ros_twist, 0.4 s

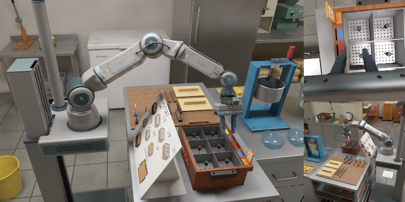R 687 -212 190, 0 -39 -92, -100 1 -1, 34. Base. Camera 228 -1004 859, 13 84 -52, 99 -15 1

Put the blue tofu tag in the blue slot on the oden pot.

twist: {linear: {x: -0.101, y: 0.212, z: -0.001}, angular: {x: 0.06, y: 0.00, z: 0.00}}
gripper: {position: 0.034}
cmd_vel: {linear: {x: 0.000, y: 0.000}, angular: {z: 0.000}}
